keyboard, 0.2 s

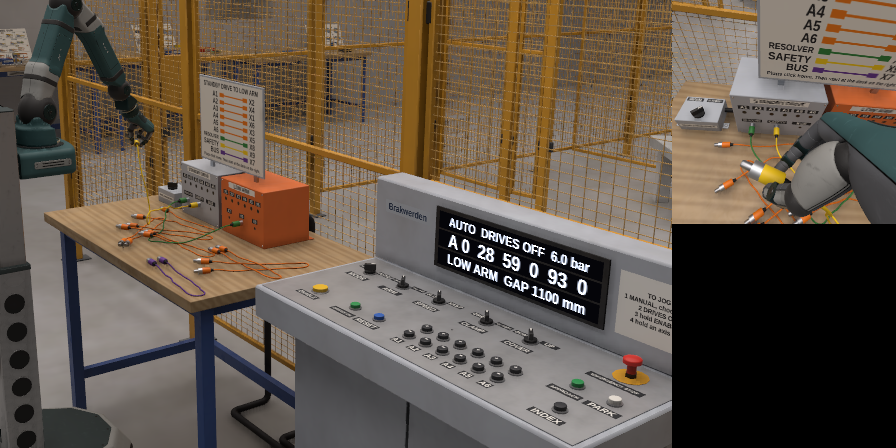R -690 655 3217, -37 86 36, 92 30 24, 6, tips 16 31 124, 16 59 125, 7 45 63. Base. Camera 1824, 0 28 96, 100 -2 0

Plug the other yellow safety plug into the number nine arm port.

> d42 r8 s32 e10 j3 x6
